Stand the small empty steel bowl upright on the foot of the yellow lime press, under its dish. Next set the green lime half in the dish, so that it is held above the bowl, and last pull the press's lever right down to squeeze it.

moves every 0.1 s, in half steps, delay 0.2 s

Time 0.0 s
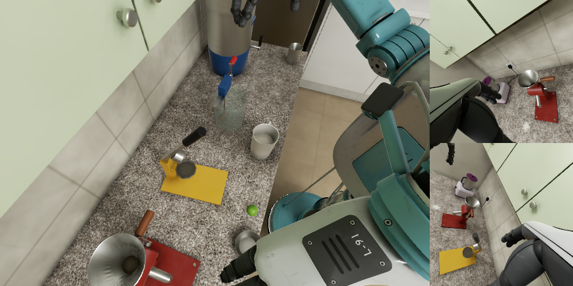C558 R522551355500600500408500460096t515488623i521606624m504606625e564549418 L514567253500600500592500540096t515512623i521394624m504394625e590551225

hold
R500510492496502499500
R500526477490504497500
R498546458483506495500
R498562444475508493500
R500572436471510492500
R501576432469512492500
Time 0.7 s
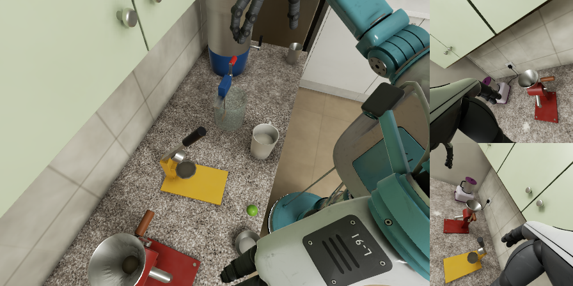C558 R522562345503599485406498465096t515488623i521606624m504606625e563553419 L514567253500600500592500540096t515512623i521394624m504394625e590551225

R500578430469512494500
R500580430469512494500
R500580430467512493500e493522502
R500580430467510491500
R500580430467510491500
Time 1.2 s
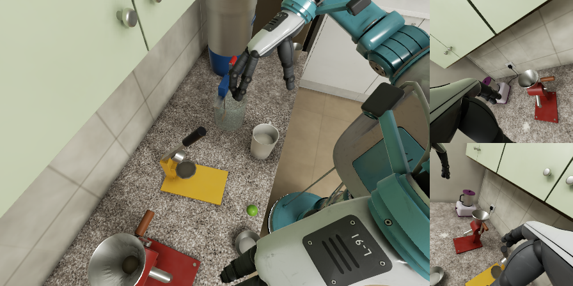C558 R522583325506590457403496477096t515488623i521606624m504606625e560561420 L514567254500600500592500540096t515512623i521394624m504394625e590551225

R500582430469512494500
R500582430469512494500
R500582428469512494500
R499584432467512493500
R500588436467512493500e453542451
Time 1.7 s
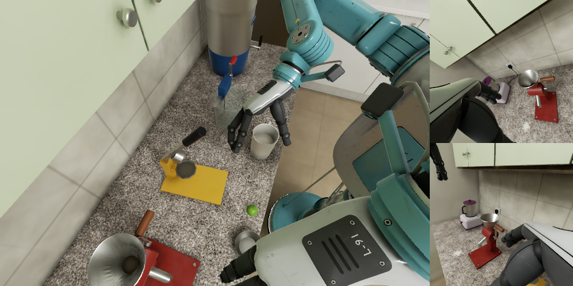C558 R522605304506574433401497488096t515488623i521606624m504606625e552566414 L514567253500600500592500540096t515512623i521394624m504394625e590551225

R501594442473510493500
R501598449479506494500
R500600459486504498500
R500602469
R500606475e494590469
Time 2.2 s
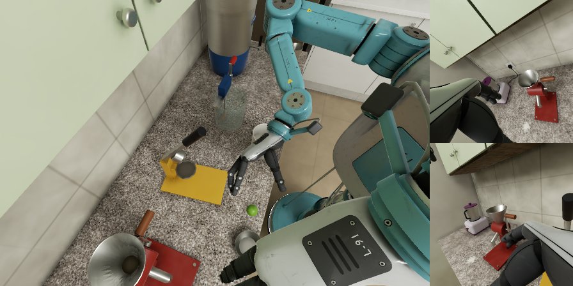C558 R522627291505559420400500494096t515488623i521606624m504606625e541581401 L514567253500600500591500540096t515512623i521394624m504394625e590551225

R501608482e509602482
R502608486e521604485
R502608486e529600485
R500606485e532592481
R499600487e538586481
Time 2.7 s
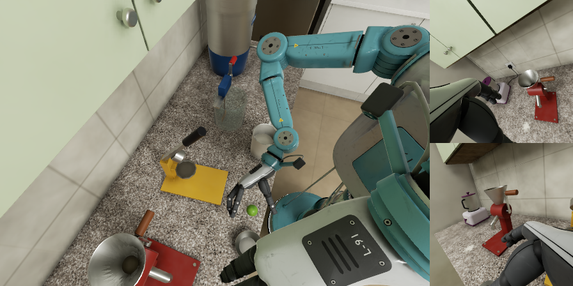C558 R522659285505559419400500495096t515488623i521606624m504606625e543607394 L514567254500600500592500540096t515512623i521394624m504394625e590551225

R501584490e539576485
R500566494e532554488
R499540496
hold
R500502500
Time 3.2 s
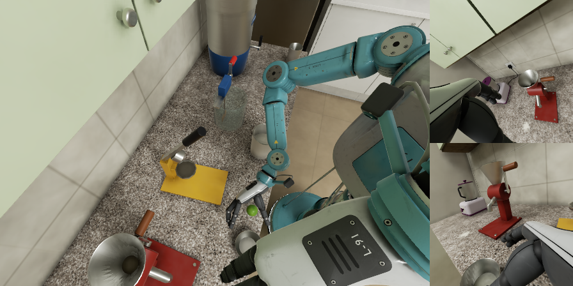C558 R522676283504559419400500495096t515488623i521606624m504606625e551624390 L514567254500600500592500540096t515512623i521394624m504394625e590551225

hold
hold
R500510492
R502524478e514528479
R503538466e519540466
R502544459
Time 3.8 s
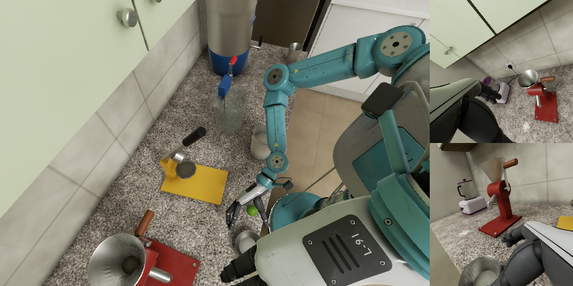C558 R523680280504559419400500495096t515488623i521606624m504606625e553627388 L514567253500600500591500540096t515512623i521394624m504394625e590551225

R502538461
R502530468e521530466
R503522474e522528473
R502520478
R500514484
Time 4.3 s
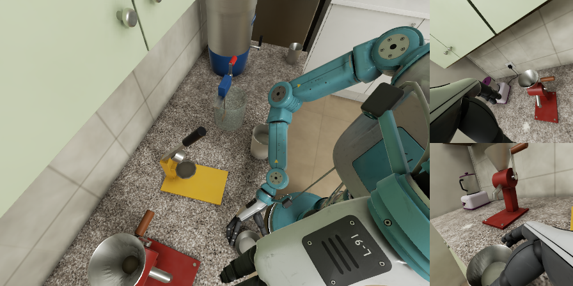C558 R523688271504559419400500495096t515488623i521606624m504606625e558636378 L514567253500600500592500540096t515512623i521394624m504394625e590551225

hold
hold
hold
Rt500505501i500495501m500495500
hold
Rt500504501i500495501m500495500
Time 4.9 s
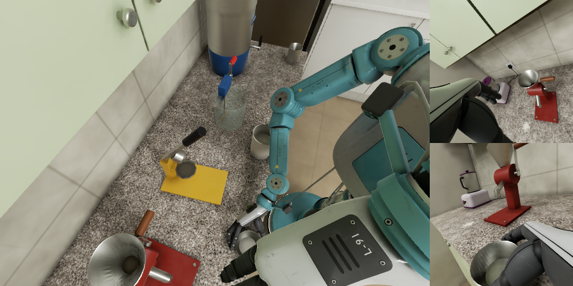C558 R523690269504559419400500495096t515490624i521603625m504604625e559637375 L514567253500600500592500540096t515512623i521394624m504394625e590551225

Rt500506500i500494500m500495500
Rt500506500m500495500
Ri500498500m500495500
Rt500499500i500502500m500495500
Rm500495500
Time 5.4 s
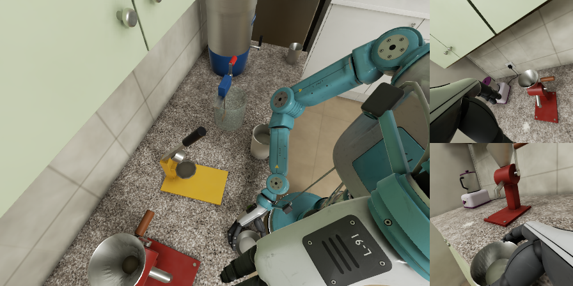C558 R523690269504559419400500495085t515497624i521597625m504597625e559637375 L514567253500600500592500540096t515512623i521394624m504394625e590551225

Rm500495500
Rm500495500
Rm500495500
Rm500495500
Rt500504501i500498501m500499500
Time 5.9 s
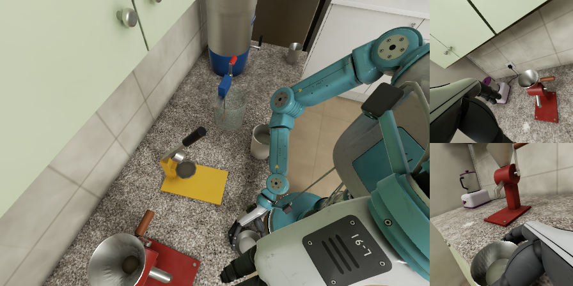C558 R523690269504559419400500495085t515494624i521599625m504589625e559637375 L514567253500600500592500540096t515512623i521394624m504394625e590551225

Rt500510502i500494501m500499500
Rt500516502i500491502m500497500
Ri500491501
R500488500m500495499
R499470504m500494499
R496458514500506500500
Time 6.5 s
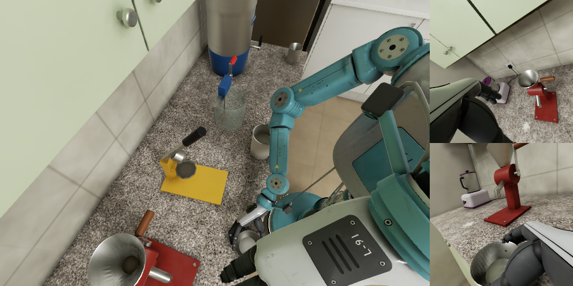C558 R523688269504559419400500495079t515499625i521597626m504590625e558637376 L514567253500600500592500540096t515512623i521394624m504394625e590551225

R491458525500514500500
R489466532500524500500e500492523
R487480540500530500500
R486492546500534500500
R483498547500536500500
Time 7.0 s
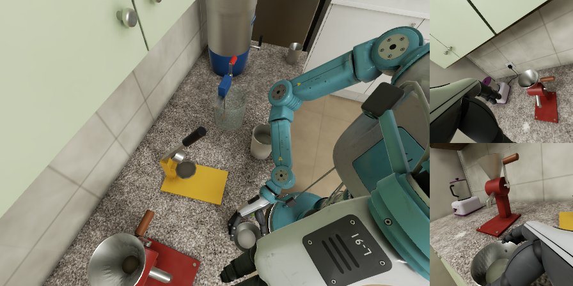C558 R520680278488559420401500514079t515499625i521596626m504590625e558634382 L514567253500600500592500540096t515512623i521394624m504394625e590551225

R483500549500538500500
R483500549500536500500e517512506
R483500549500536500500e514510504
R483500549499536502500e516512500
R485502548500536500500e518512496
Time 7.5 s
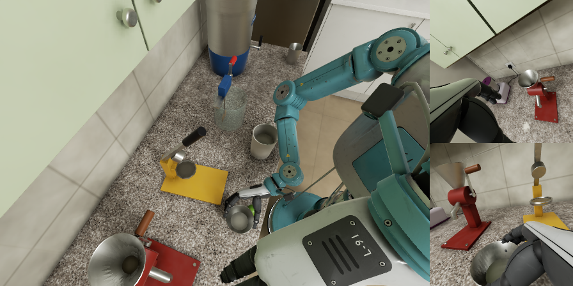C558 R514680292462559429412500547079t515499625i521596626m504590625e563638384 L514567253500600500592500540096t515512623i521394624m504394625e590551225

R483500547500536500500e520516495
R482500547500536500500e529522493
R481502549500536500500e530522489
R481500549500536500500e526518486
R482500547500536500500e527520482
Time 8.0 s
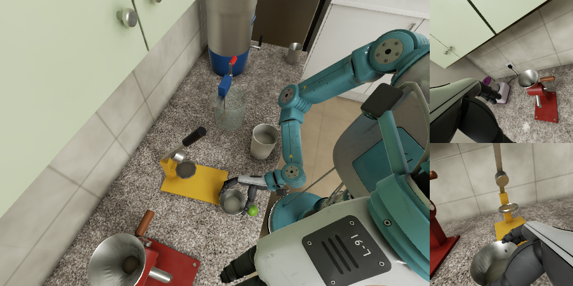C558 R509680305443559443430500571079t515499625i521596626m504590625e570643383 L514567253500600500592500540096t515512623i521394624m504394625e590551225

R482500547502536501500e524518479
R482502547502536501500e520516478
R479500548499536502500e526518474
R477502548500538500500t501511501i499492501m500495500e533522467
R474500545500538500500e528518458
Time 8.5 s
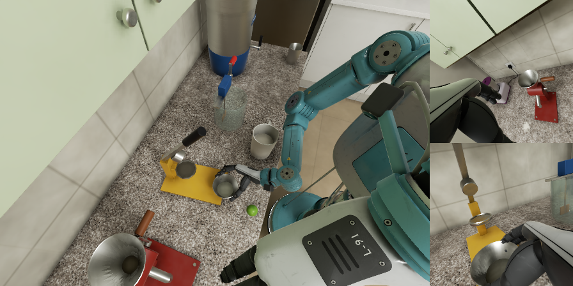C558 R503680320426559468461500592079t515499625i521596626m504590625e576647378 L514567253500600500592500540096t515512623i521394624m504394625e590551225

R471502538500536500500e517514451
R465506532502530501500e501506455
R456510528502524501500e483496462
R450512518499516502500e473490470
R453514506
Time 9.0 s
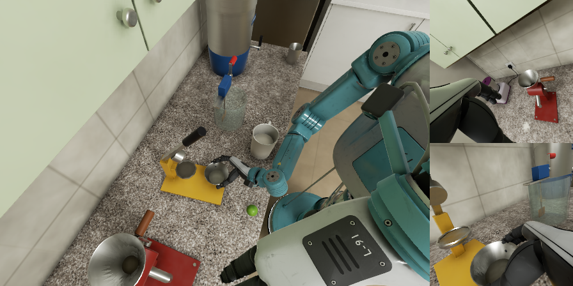C558 R493682330420559490488500599079t515499625i520596626m504590625e578650367 L514567253500600500592500540096t515512623i521394624m504394625e590551225

R468510502
R487502501
hold
hold
R496500499
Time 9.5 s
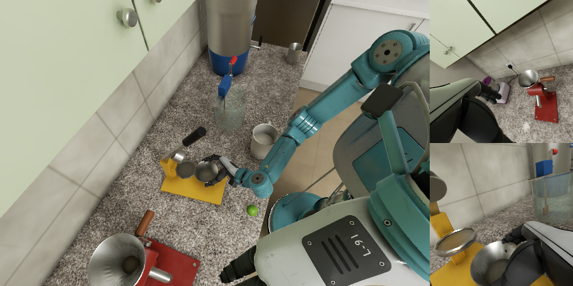C558 R487683331419559491489500599079t515499625i520596626m504590625e575648364 L514567253500600500592500540096t515512623i521394624m504394625e590551225

R478502496
R458504493
R444506492
R440506493
R448504495
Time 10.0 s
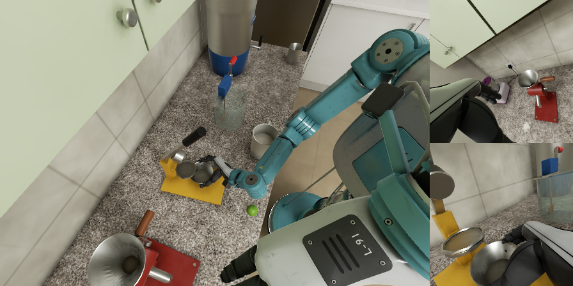C558 R477685330419558491489500599079t515499625i520596626m504590625e570646359 L514567253500600500592500540096t515512623i521394624m504394625e590551225

R462506496
R476512498t499510501i500492501
R488514499
R496510499
hold
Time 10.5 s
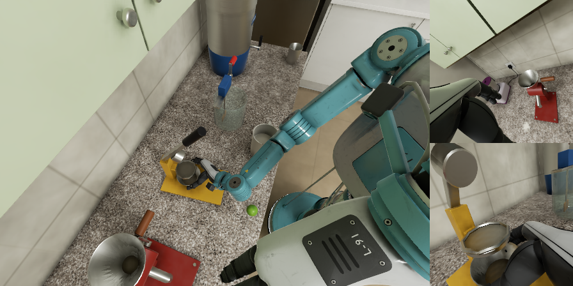C558 R470687329419559491489500599079t515499625i521596626m504590625e564641352 L514567253500600500592500540096t515512623i521394624m504394625e590551225

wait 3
Rt500508501i500495501m500496500
Rt500503500i500498500m500499500
Rt500499500i500501500m500501500
Rt500499500i500501500m500501500
Rt500498500i500502500m500502500
Rt500498500i500502500m500503500
Rt500495500m500508500
Rt501491498i500505499m500514500
Rt501493499i500505499
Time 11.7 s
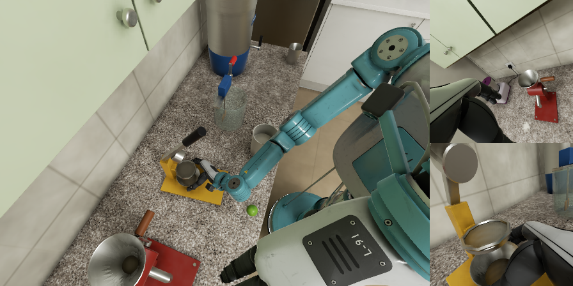C558 R470687329419559491489500599086t514495624i521599625m504593625e564641352 L514567253500600500592500540096t515512623i521394624m504394625e590551225

Ri500505499
Rt500499500
Rm500501500
hold
hold
hold
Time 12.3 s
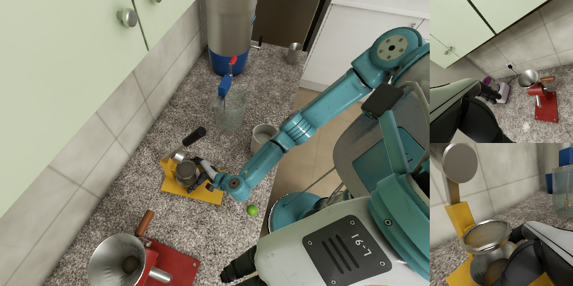C558 R470687329419559491489500599096t515488623i521606624m504606625e564641352 L514567253500600500592500540096t515512623i521394624m504394625e590551225

hold
R518494501
R538488504
R554484508e533524542
R566480507e536524545
R581476505e547526543
R593476501501498498500e553526543
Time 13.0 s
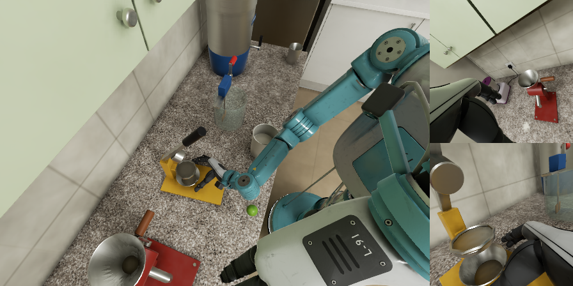C558 R483683330419559491489500599096t515488623i521606624m504606625e570646360 L514567254500600500592500540096t515512623i521394624m504394625e590551225

R586480494503486497500e547520549
R571486488506472493500
R563490479506466491500
R560492474506464491500
R561492473507464489500
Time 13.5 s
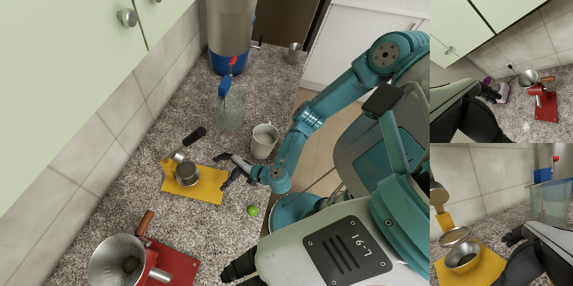C558 R504679326426564477469498595096t515488623i521606624m504606625e582650374 L514567254500600500592500540096t515512623i521394624m504394625e590551225

R560492474505464489500
R560492474504464491500e512492542
R561492473506464491500e507490537
R559492472506464491500e506492533
R559492472504464491500e505492530
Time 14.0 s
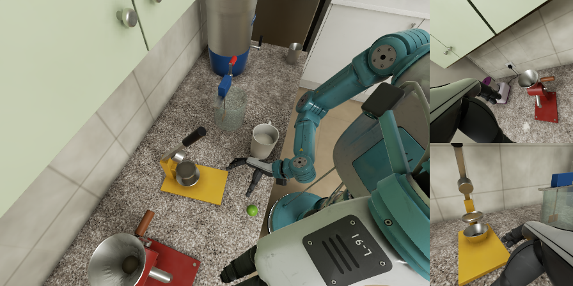C558 R520677319441571460441497581096t515488623i521606624m504606625e587649385 L514567254500600500592500540096t515512623i521394624m504394625e590551225

R557492471505466489500e502492525
R552492474504468491500e499492520
R542496480504474493500e500494515
R531498485503482495500e499494510
R517498492
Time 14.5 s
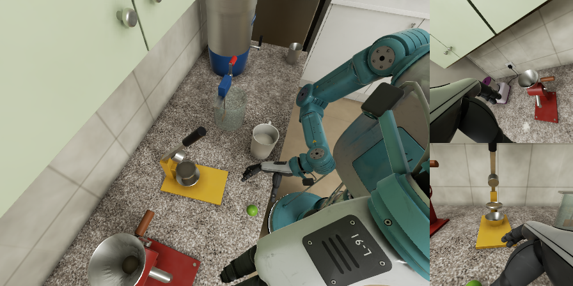C558 R535675311461577449420499560096t515488623i521606624m504606625e588647392 L514567253500600500592500540096t515512623i521394624m504394625e590551225

hold
hold
hold
R500500500500498500500m500499500
Ri498500500m500483499
Ri496500500m500456487
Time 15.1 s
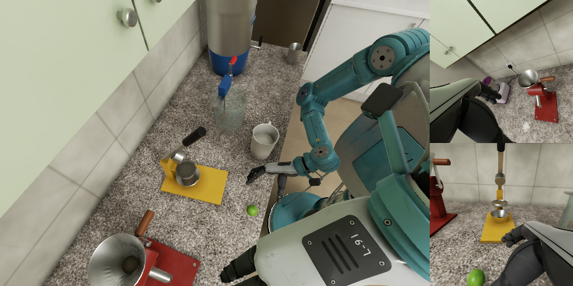C558 R537675310464578448417500556096t515488623i521606624m504605625e588647392 L514567253500600500592500540096t515512623i521394624m504394625e590551225

Ri495500500m502443463
Ri496500500m502458455
Rm502480466
hold
Rm500498493
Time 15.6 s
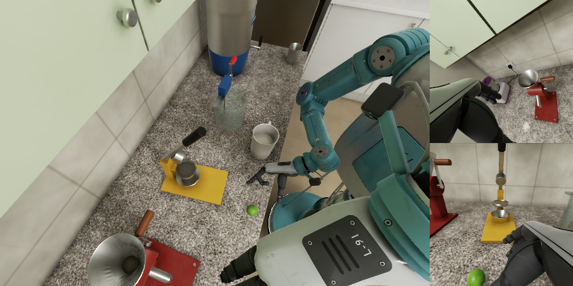C558 R537675310464578448417500556072t515488623i516605624m506545580e588647392 L514567253500600500592500540096t515512623i521394624m504394625e590551225

Rm500499495
R495508495t500505502i499489502
R489524485t500511502i499484502
R485536478t500511501i500484501
R482544473t500512500i500489500
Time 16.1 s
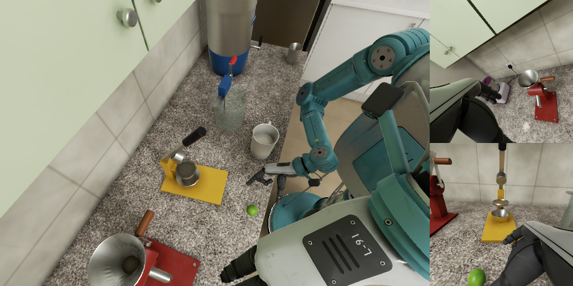C558 R536677309464578448417500556062t515492624i515596626m506543575e588647391 L514567254500600500592500540096t515512623i521394624m504394625e590551225

R480546472t500510500i500497500
R482546473t500504500
R487538478t500507501i500491500m500500499e492506475
R491526485t500501500i500499500m501500500
R492518490t500503500i500498500
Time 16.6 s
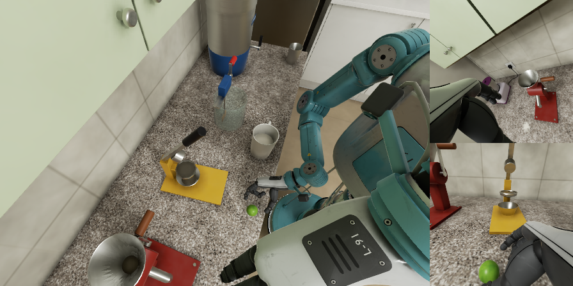C558 R531689302464578448417500556044t515505625i515586626m506543574e587650383 L514567253500600500591500540096t515512623i521394624m504394625e590551225

R494518492
R496512493
Rt500506500i501491500m499500499
R500502500t500499500i500500499m499500500
Rt500503500i500496500
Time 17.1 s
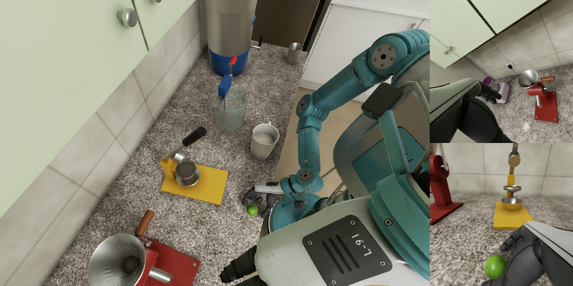C558 R530693300464578448417500556039t515509625i515583626m507543574e586650381 L514567253500600500592500540096t515512623i521394624m504394625e590551225

Rt500498500i500505500
Rt500502499i500495500
Rt500503500
Ri500495500
Rt500505500i500495500
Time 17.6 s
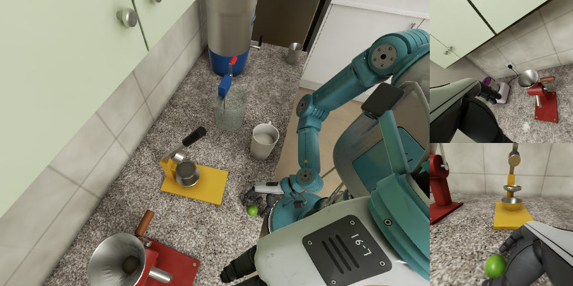C558 R530693300464578448417500556034t515511624i515578625m506543574e586650381 L514567253500600500592500540096t515512623i521394624m504394625e590551225

Ri500495500
Rt500504500i500495500
Rt500504500i500495500
Rt500505500i500495500
Rt500505500i500495500
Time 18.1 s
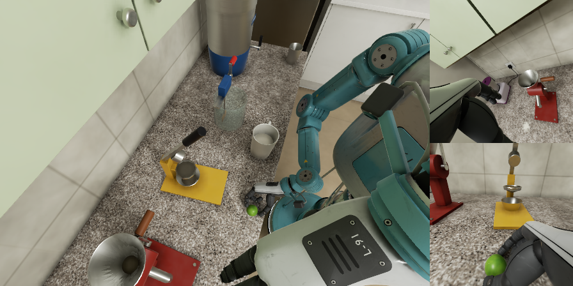C558 R530693300464578448417500556025t515517625i515571626m506543574e586650381 L514567253500600500592500540096t515512623i521394624m504394625e590551225

Rt500505500i500494500
Rt500505500i500494500
Rt500505500i500494500
Rt500503499i500497499
Rt500507499i501493498m500500498
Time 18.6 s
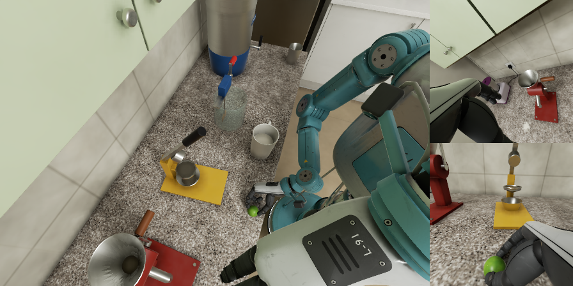C558 R530693300464578448417500556017t516522625i516565626m506543573e586650381 L514567253500600500592500540096t515512623i521394624m504394625e590551225

Rt500511497i501489496m500500497
hold
R500490500t500512497i501489497m500500497
R501474502m500500497
R500454508t501512498m500500497
R496434514m500500497e485492517
R483426526500504500500e478488521
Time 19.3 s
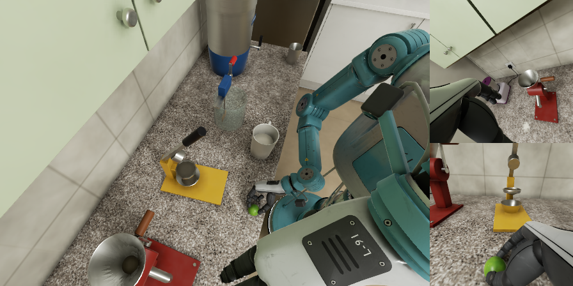C558 R530688301464578448417500556016t515523624i515565625m506543569e586650382 L514567253500600500592500540096t515512623i521394624m504394625e590551225

R463428540500510500500m500500497e474484520
R445440552500514500500e474482522
R433456559500516500500m500500497e473480526
R428466564500518500500e471478525
R426470563500516500500e471478525
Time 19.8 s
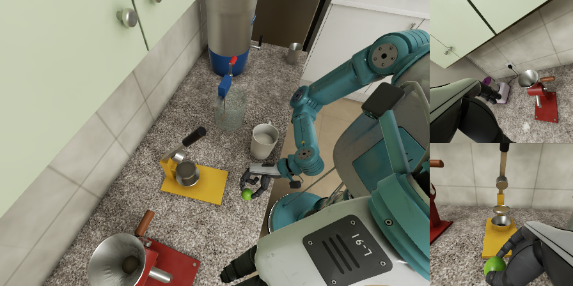C558 R519671312460578451423500564016t515524624i515565625m506544565e579646388 L514567253500600500592500540096t515512623i521394624m504394625e590551225

R426472563500516500500m500501498e473476524
R426470563502516501500e474476522
R426470563502516501500e473476518
R424472561500516500500e472478513
R419478547500516500500e469480500
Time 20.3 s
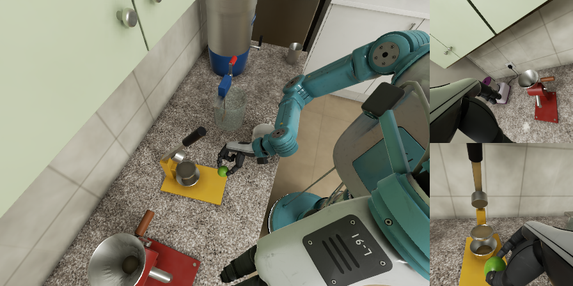C558 R497662332453578459435500576016t515524624i515565625m506544563e572639395 L514567253500600500592500540096t515512623i521394624m504394625e590551225

R415488525499514502500e464486478
R425496503499508502500
R446504486
R467508483
hold
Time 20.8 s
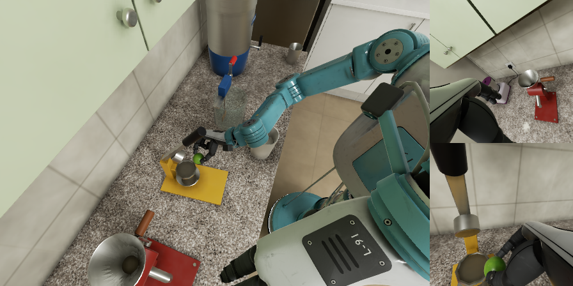C558 R479660336449578462441500581016t515524624i515565625m506544563e563636389 L514567253500600500592500540096t515512623i521394624m504394625e590551225

R499500498
hold
hold
R486506490
R474512483
R470514480
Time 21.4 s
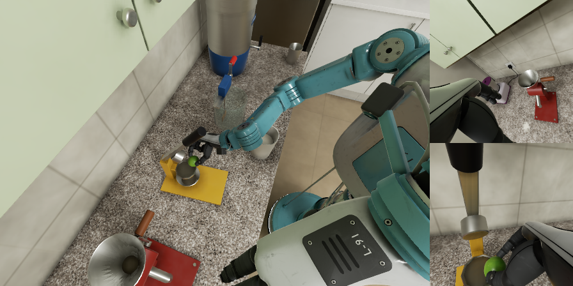C558 R476661334449578463441500580016t515524624i515565625m506544563e562636387 L514567254500600500591500540096t515512623i521394624m504394625e590551225

R472516482
R481516487
R491514494
R497514497
R498514499
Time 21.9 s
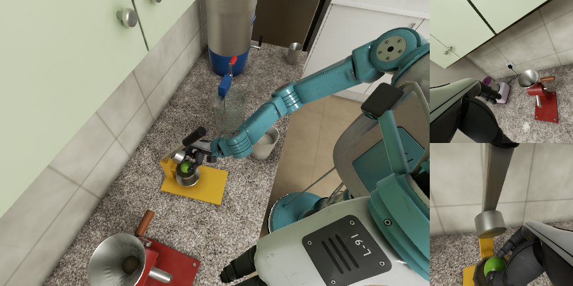C558 R470665330449578463441500581016t515524624i515565625m506544563e560636380 L514567253500600500592500540096t515512623i521394624m504394625e590551225

hold
R500502500
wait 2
Rt501506499i501494499
Rt500501500i500499500
Rt500499500i500501500
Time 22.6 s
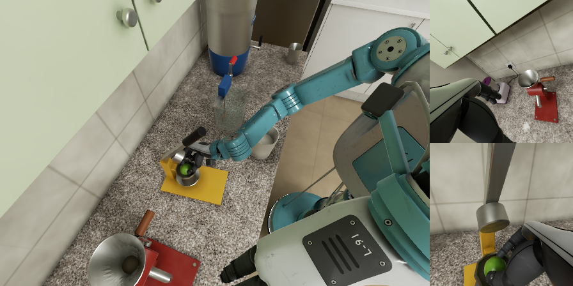C558 R469667330449577462441500580019t515522625i515567626m506544563e560637380 L514567253500600500592500540096t515512623i521394624m504394625e590551225

Rt500498500i500501500
Rt500498500i500502500
Rt500497500i500503500
Rt500492500i500511500m500499504
Rt500491500i500512500m500498507
Rt500495500m500499509
hold
Rt500498500m500501505
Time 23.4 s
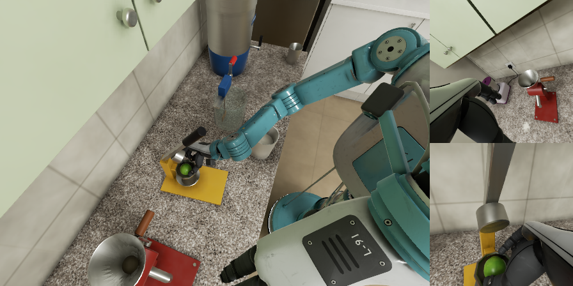C558 R469667330449577462441500581030t515515625i515578626m506543569e560637380 L514567253500600500592500540096t515512623i521394624m504394625e590551225

hold
hold
hold
R509484506t499493500i500505500
R517468513t499486499i500510499e499492527
R521460522501492502500t499484500i500515500
